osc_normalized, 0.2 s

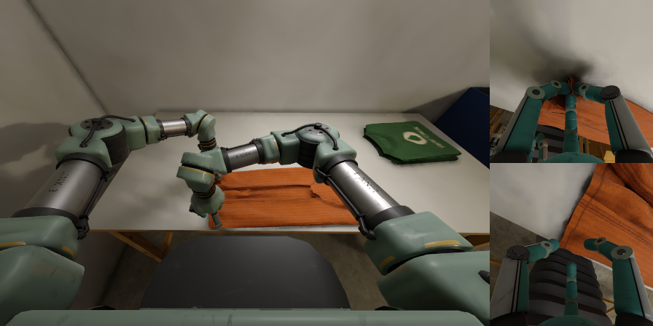R 348 107 862, 0 0 -100, 0 -100 0, 45, tips 0 -30 146, 27 16 147, -26 15 147. L 535 120 822, -23 -11 -97, 91 -37 -17, 2, tips 0 11 144, 8 -5 143, -6 -5 143. Base. Head 0 48. Camera 106 1 1389, 67 0 -75, 0 -100 0

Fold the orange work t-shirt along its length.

[0.020, 0.040, -0.076, 0.000, 0.000, 0.000, 0.36, 0.000, 0.000, 0.000, 0.000, 0.000, 0.000, 0.000, 0.000, 0.000, 0.000, 0.000, 0.000, 0.000, 0.000, 0.000, 0.89, 0.000, 0.000, 0.000, 0.000, 0.000, 0.000, 0.000, 0.000, 0.000, 0.000, 0.000, 0.000, 0.000, 0.000]
